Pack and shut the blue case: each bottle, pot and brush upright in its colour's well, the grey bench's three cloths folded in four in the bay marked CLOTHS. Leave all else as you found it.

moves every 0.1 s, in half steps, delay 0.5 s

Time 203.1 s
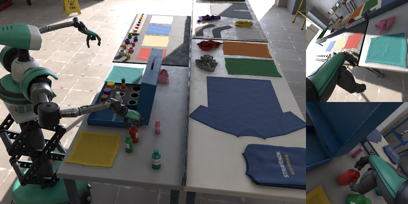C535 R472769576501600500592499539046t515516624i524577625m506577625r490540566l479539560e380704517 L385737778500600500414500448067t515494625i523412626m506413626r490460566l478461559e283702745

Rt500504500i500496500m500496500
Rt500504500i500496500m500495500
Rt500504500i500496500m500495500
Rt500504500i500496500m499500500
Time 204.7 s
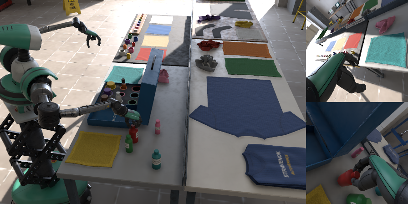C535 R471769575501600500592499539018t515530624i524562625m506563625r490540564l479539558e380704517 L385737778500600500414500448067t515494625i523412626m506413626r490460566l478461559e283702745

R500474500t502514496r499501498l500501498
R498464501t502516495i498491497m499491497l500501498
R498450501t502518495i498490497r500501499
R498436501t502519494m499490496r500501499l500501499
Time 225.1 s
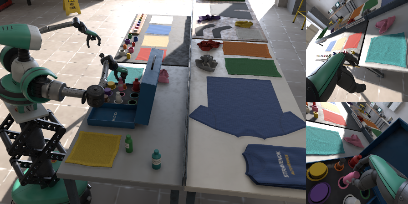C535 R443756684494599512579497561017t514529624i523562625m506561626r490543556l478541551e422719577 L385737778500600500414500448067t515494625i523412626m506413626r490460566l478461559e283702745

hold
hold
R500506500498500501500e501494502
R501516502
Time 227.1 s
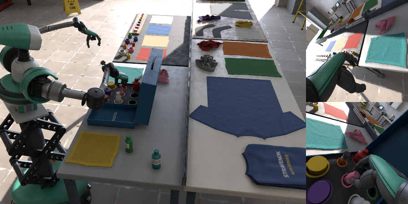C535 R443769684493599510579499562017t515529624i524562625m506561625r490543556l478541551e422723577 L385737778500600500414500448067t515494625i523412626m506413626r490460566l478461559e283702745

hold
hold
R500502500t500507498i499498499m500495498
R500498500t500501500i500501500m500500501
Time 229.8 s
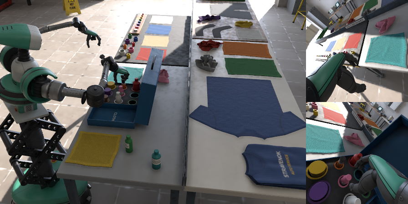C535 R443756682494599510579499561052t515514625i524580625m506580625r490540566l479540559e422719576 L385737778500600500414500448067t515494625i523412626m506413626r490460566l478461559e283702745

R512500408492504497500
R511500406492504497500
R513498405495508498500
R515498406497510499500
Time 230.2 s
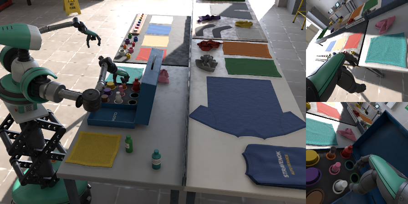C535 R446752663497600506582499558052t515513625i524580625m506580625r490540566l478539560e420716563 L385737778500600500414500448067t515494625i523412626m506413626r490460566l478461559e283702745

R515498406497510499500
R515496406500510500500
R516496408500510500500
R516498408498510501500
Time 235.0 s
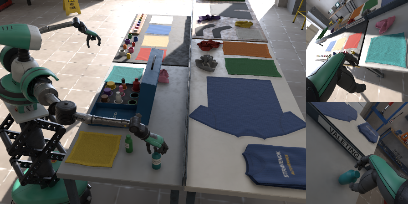C535 R504769525500600500600500505048t515516625i523579625m506579625r490540566l479539559e396709527 L385737778500600500414500448067t515494625i523412626m506413626r490460566l478461559e283702745

Rt500505500i500496500m500495500
Rt500505500i500496500m500495500
Rt500505500i500496500m500495500
Rt500505500i500496500m500495500
Rt500505500i500496500m500495500
Rt500505500i500496500m500495500
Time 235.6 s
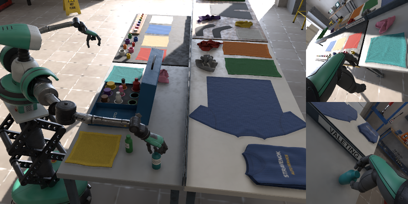C535 R504769525500600500600500505038t515521625i523574625m506573625r490540566l479539559e396709527 L385737778500600500414500448067t515494625i523412626m506413626r490460566l478461559e283702745

Rt500505500i500496500m500495500
Rt500506500i500496500m501500500
Rt500501499i500495500
Rt500505499i500499500m500497499
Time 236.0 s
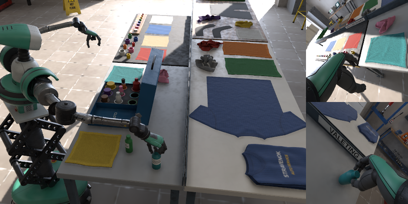C535 R504769525500600500600500505026t515527625i523569625m506567625r490540566l479539559e396709527 L385737778500600500414500448067t515494625i523412626m506413626r490460566l478461559e283702745

Rt501511497i500496499m499492498r500500498l500501499
Rt501516495i499495498m499491497r500500497l501500497
hold
Rt501515495i499494498r500500497l501500497
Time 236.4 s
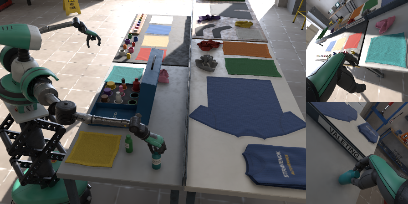C535 R504769525500600500600500505020t515531625i523565626m507565626r490540566l479539559e396709527 L385737778500600500414500448067t515494625i523412626m506413626r490460566l478461559e283702745

Rm500492497r500500497
Rl500500498
Rr500500497l500500498
hold
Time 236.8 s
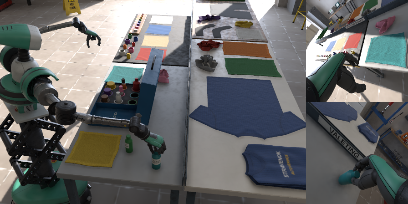C535 R504769525500600500600500505017t515532625i524564625m506564626r490540564l479539557e396709527 L385737778500600500414500448067t515494625i523412626m506413626r490460566l478461559e283702745

R500494500r500501497l500501498
R500486500
R500474500
R500462500r500501498l500501499
R498450501
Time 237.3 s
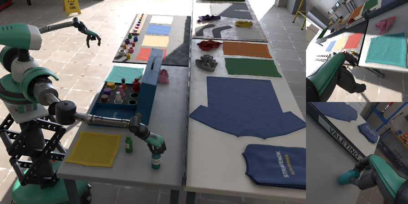C535 R504769525500600500600500505017t515532624i524564625m506564626r490540561l479539554e396709527 L385737778500600500414500448067t515494625i523412626m506413626r490460566l478461559e283702745

R498438501t501516495i499493498m500491496l500501499
R490426507t501518494i499492497m500490496r500501499l500501499
R477420517500498500500t502520494i499491498m499489496
R460424528500494500500r499501499e468494475
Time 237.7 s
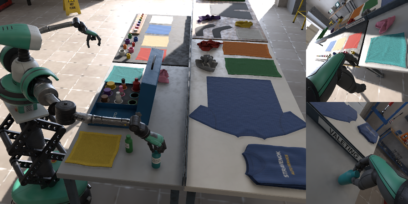C535 R504767525500600499600500505017t515532624i524564625m506564626r490541558l479540552e396708527 L385737778500600500414500448067t515494625i523412626m506413626r490460566l478461559e283702745

R446436539501490497500i498492498
R436450548501490497500i498491497
R432460552499490498500
R433466559500488500500
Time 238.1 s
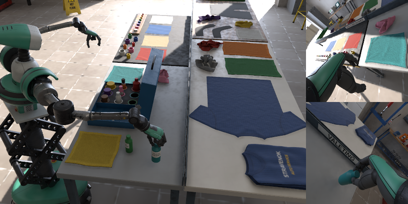C535 R503754525500600500600500505017t515532624i524564625m507564625r490542556l478541551e395707526 L385737778500600500414500448067t515494625i523412626m506413626r490460566l478461559e283702745

R436474566500488500500
R439484573500488500500
R446494577501486502500
R450502581503486501500e484504494
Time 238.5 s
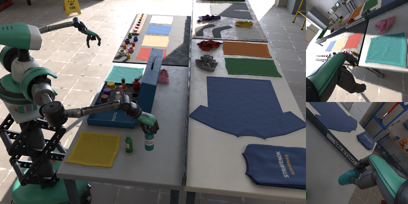C535 R493740533502600499599498511016t516532625i523564626m505563626r489543556l478542551e385705520 L385737778500600500414500448067t515494625i523412626m506413626r490460566l478461559e283702745

R453506582503488501500
R454508584501488502500t500519493r500501500
R455508583501488502500
R454508581501488502500
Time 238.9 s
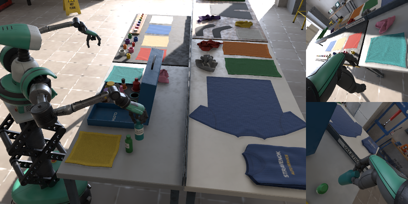C535 R480735547504600498598497519016t516532625i523564625m505563626r489543556l478542551e375703515 L385737778500600500414500448067t515494625i523412626m506413626r490460566l478461559e283702745

R454506581501486502500
R455506583500486500500e519504507
R461508585500488500500e526508508
R469508588501488502500e541506516
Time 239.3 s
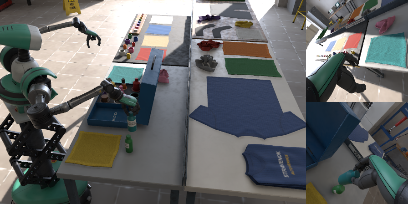C535 R469736564503600499596497528016t516532625i523564625m505563626r489543556l478542551e372703514 L385737778500600500414500448067t515494625i523412626m506413626r490460566l478461559e283702745

R478508590501490502500e552508522
R490508591500490500500
R502508592502490499500
R506510592502492499500
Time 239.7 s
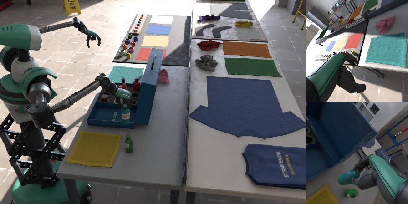C535 R460737582503600500593497537016t515532625i523563625m505563626r490543556l478542551e374703515 L385737778500600500414500448067t515494625i523412626m506413626r490460566l478461559e283702745

R511508592500492500500
R511508592500492500500
R511508592500492500500
R511508592502492499500
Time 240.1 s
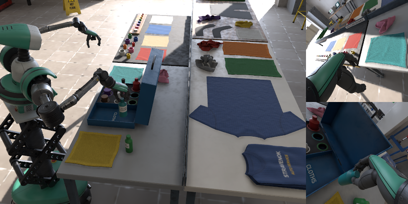C535 R455739602503600500590498544016t515532625i523563625m505563626r490543556l478542551e385704520 L385737778500600500414500448067t515494625i523412626m506413626r490460566l478461559e283702745

R511508592502492499500
R511506592500492500500
R512506592500492500500
R512506592501494497500e538508580
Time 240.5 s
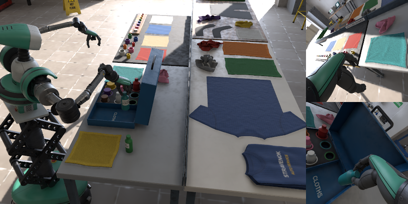C535 R457742622502600500587498550016t515532625i523563625m505563626r490543556l478542551e401708531 L385737778500600500414500448067t515494625i523412626m506413626r490460566l478461559e283702745

R514504591501494497500e531504580
R515500592502494499500e527504585
R517498592502496499500e521504587
R518502589502496499500e516502585
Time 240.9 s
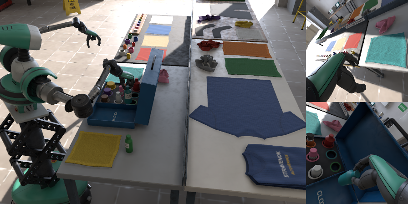C535 R459744642502600500584498555016t515532625i523563625m505563626r490543556l478542551e413712547 L385737778500600500414500448067t515494625i523412626m506413626r490460566l478461559e283702745

R517504583501496497500
R515514564501496497500t499519494
R508530536
R503538512
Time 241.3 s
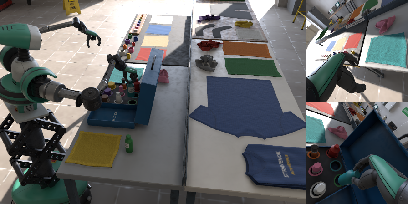C535 R463745662502600500581498559016t515532625i523563625m505563626r490543556l478542551e421714565 L385737778500600500414500448067t515494625i523412626m506413626r490460566l478461559e283702745

R503530501
R499518498
hold
hold
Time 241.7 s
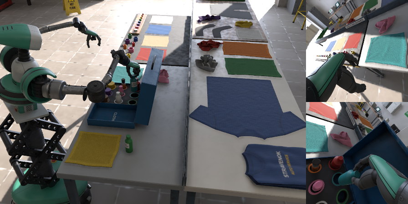C535 R466747679502600500579498561016t515532625i523563625m505563626r490543556l478542551e423715582 L385737779500600500414500448067t515494625i523412626m506413626r490460566l478461559e283702745

hold
R500506500
R501514502
R501518502498500501500t502519494m501489495
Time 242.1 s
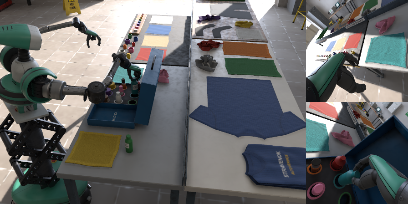C535 R467754681503600501579498562017t514532625i523563625m505563626r490543556l478542551e423717583 L385737778500600500414500448067t515494625i523412626m506413626r490460566l478461559e283702745

R499516503
R498514501
R498514501499500498500
R500512500
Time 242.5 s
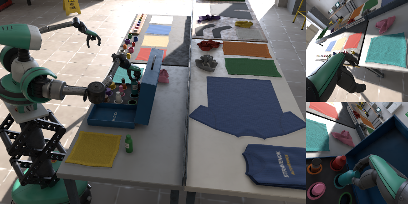C535 R467755681503600501579497562017t514532625i523563625m505563626r490543556l478542551e423718583 L385737778500600500414500448067t515494625i523412626m506413626r490460566l478461559e283702745

R500512500
R499514498
R499516498
R500514500
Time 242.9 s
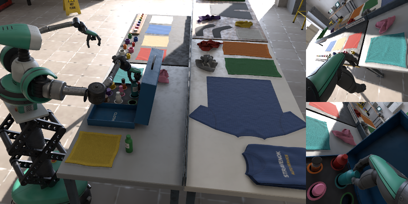C535 R467758682502600500579498562017t515532625i524563625m507563626r490543556l478542551e423719584 L385737778500600500414500448067t515494625i523412626m506413626r490460566l478461559e283702745

R500514500
R498512501
R499512498
R500512500
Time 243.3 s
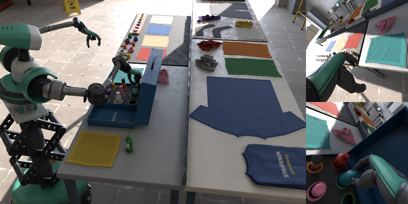C535 R467761682503600500579498562017t515532625i524563625m507563626r490543556l478542551e423720584 L385737778500600500414500448067t515494625i523412626m506413626r490460566l478461559e283702745

R500514500
hold
R499502498
hold
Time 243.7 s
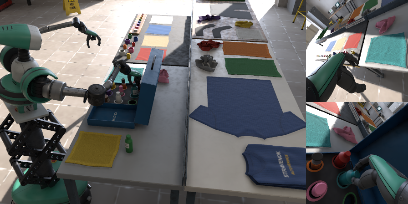C535 R467765682503600500579498562017t515532625i524563625m507563626r490543556l478542551e422722583 L385737778500600500414500448067t515494625i523412626m506413626r490460566l478461559e283702745

hold
R500500500t501515496i499493498m499492497
R500498500t500505499i500498499m500497499
Rt500499500i500501500m500501500
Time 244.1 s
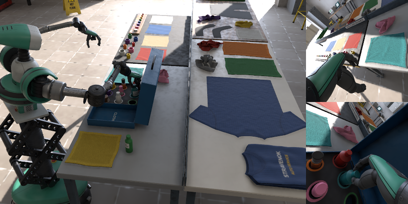C535 R467767682503600500579498562017t515532625i524563625m507563626r490543556l478542551e422723583 L385737778500600500414500448067t515494625i523412626m506413626r490460566l478461559e283702745

Rt500499500i500502500
Rt500499500i500502500m500502500
Rt500498500i500502500m500502500
Rt500494499i500505500m500506499r500499501l500499501
Rt500488499i500511500m500510499r500500503
Rt500490499i500509500r500499505l501498505
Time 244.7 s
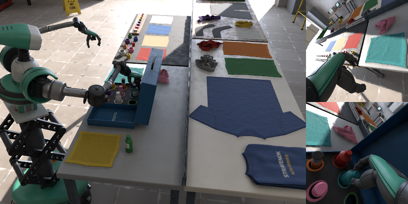C535 R467767682503600500579498562020t515530625i524564625m507564626r490543556l478542551e422723583 L385737778500600500414500448067t515494625i523412626m506413626r490460566l478461559e283702745

Rt500494500i500505500r501497505l501499503
Rr500498506l501499506
Rr500500503
R500496500t500498500i500502500m499502500r500501503l501499504
R500488500t500496500i500505500m499505500r500500502l500500502
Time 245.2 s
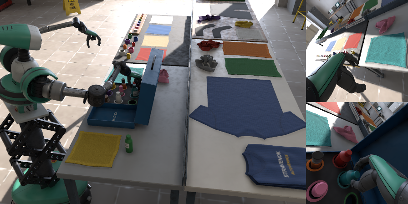C535 R467767682503600500579498562040t515520624i524574625m507574625r490543559l478540553e422723583 L385737778500600500414500448067t515494625i523412626m506413626r490460566l478461559e283702745

R500478500t500496500e502486499
R499466498e503480501
R498454496
R495444485
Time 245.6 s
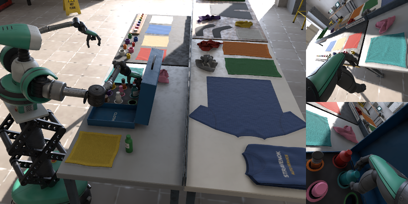C535 R467767682503600500579498562043t515518624i524575625m507576625r490541564l479539558e422723583 L385737778500600500414500448067t515494625i523412626m506413626r490460566l478461559e283702745

R492444464501502502500
R488460437501504502500
R483482417499506503500
R482496407499506503500
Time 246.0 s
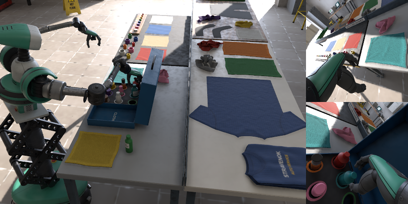C535 R467761682503600500579498561052t515514624i524580625m506581625r490541566l478539559e423720583 L385737778500600500414500448067t515494625i523412626m506413626r490460566l478461559e283702745

R482498407499506503500
R481500405499506503500
R484502406499506503500
R486500405499508503500
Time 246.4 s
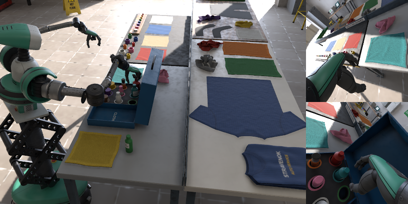C535 R464752672503600500580498560052t515514624i524580625m506581625r490541566l478539559e422717576 L385737778500600500414500448067t515494625i523412626m506413626r490460566l478461559e283702745

R489500406499508503500
R490498405499510503500
R495498405499510503500
R495496405500510500500
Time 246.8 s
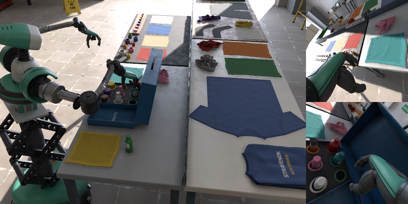C535 R461751652502600500583498556052t515514624i524580625m506581625r490541566l478539559e418716557 L385737778500600500414500448067t515494625i523412626m506413626r490460566l478461559e283702745

R495498405500510500500
R497498406498512501500
R497496406498512501500e433478448
R497496406500510500500e429484452
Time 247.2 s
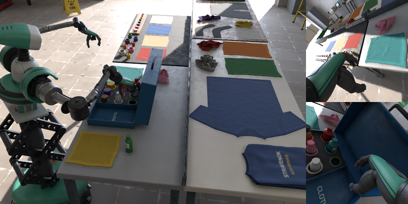C535 R458751631500600500586500550052t515514624i524580625m506581625r490541566l478539559e409712540 L385737778500600500414500448067t515494625i523412626m506413626r490460566l478461559e283702745

R497496406501510502500
R502498406499510503500
R506498406498510501500
R511496406500512500500
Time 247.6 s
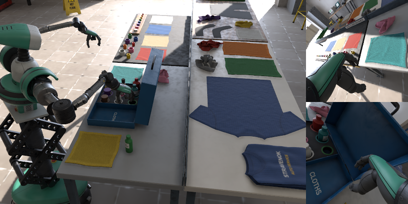C535 R458751611501600500590500543052t515514624i524580625m506581625r490541566l478539559e395706526 L385737778500600500414500448067t515494625i523412626m506413626r490460566l478461559e283702745

R516496408500512500500
R521496408500510500500
R526496410500510500500e469502490
R527496412500510500500
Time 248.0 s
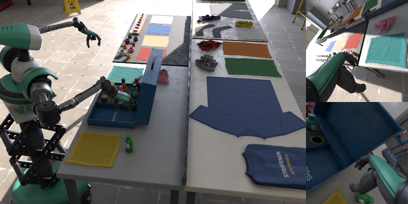C535 R458751588500600500594500535052t515514624i524580625m506581625r490541566l478539559e377701516 L385737778500600500414500448067t515494625i523412626m506413626r490460566l478461559e283702745

R526500419500510500500
R519516442
R511532466497504499500
R504534485
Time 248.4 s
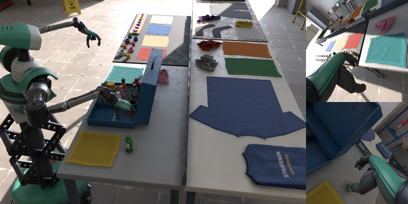C535 R461750571500600500596500529052t515514624i524580625m506581625r490541566l478539559e369699514 L385737778500600500414500448067t515494625i523412626m506413626r490460566l478461559e283702745

R500526496
R498514501500500500500
hold
hold
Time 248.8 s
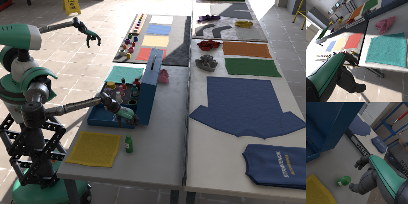C535 R466752556500600501597500523052t515514624i524580625m506581625r490541566l478539559e365700513 L385737778500600500414500448067t515494625i523412626m506413626r490460566l478461559e283702745

hold
R500506500t501503500i500499500
R500514500t501508499i500497500m500497500r500500499l501500499
R497526499t500502500i500499500m501500500r500500501l501500500
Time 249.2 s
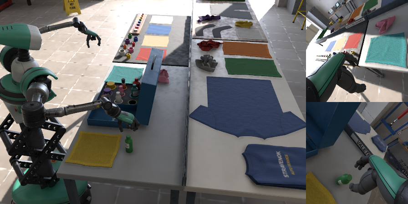C535 R466757555500600500597500522052t515514624i524580625m506581625r490541566l478539559e365699513 L385737778500600500414500448067t515494625i523412626m506413626r490460566l478461559e283702745

R497534499t500499500i500499500m500498500
R497534499
R499530498t500498500
R500526500
R500522500
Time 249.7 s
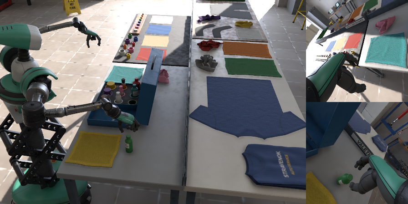C535 R466759555500600500597500522046t515518624i524578625m506580625r490541565l479539559e366699513 L385737778500600500414500448067t515494625i523412626m506413626r490460566l478461559e283702745

R500518500
R500516500e502508499
R500510500
hold
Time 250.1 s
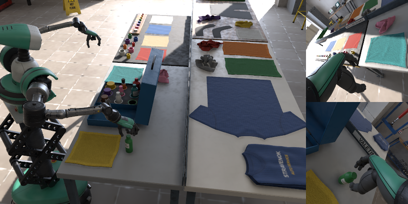C535 R466766554500600500597500522048t515516624i524578625m506579625r490541566l479539559e366699513 L385737778500600500414500448067t515494625i523412626m506413626r490460566l478461559e283702745

hold
hold
Rt500505500i500495500m500496500
hold
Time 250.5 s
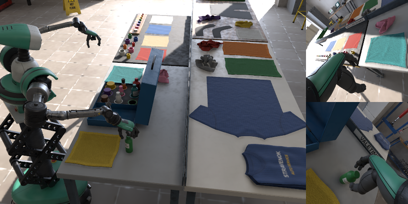C535 R466770555500600500597500522048t515516624i524578625m506578625r490541566l479539559e367700513 L385737778500600500414500448067t515494625i523412626m506413626r490460566l478461559e283702745

Ri500495500m500496500
Rt500504500i500495500m500496500
Ri500496500m500496500
Rt500504500i500495500m500496500
Rt500504500i500496500m500496500
Rt500504500i500496500m500496500
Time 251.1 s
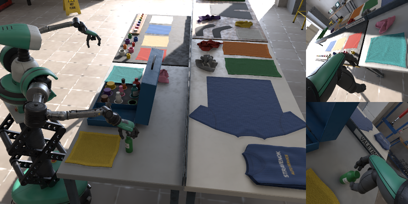C535 R466770555500600500597500522042t515519624i524575625m506576625r490541566l479539559e367700513 L385737778500600500414500448067t515494625i523412626m506413626r490460566l478461559e283702745

Rt500504500i500495500m500496500
Rt500504500m500496500
Rt500504500i500495500m500496500
Rt500504500i500495500m500496500
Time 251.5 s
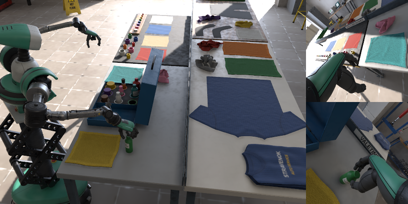C535 R466770555500600500597500522033t515523624i524569625m506571625r490541566l479539559e367700513 L385737778500600500414500448067t515494625i523412626m506413626r490460566l478461559e283702745

Rt500499500i499500500m500496500
Rt500504499i499498499m500499499r500500499
Rt501511497i499496498m500497498r500500497l500500498
Rt501516496i499493498m500495498
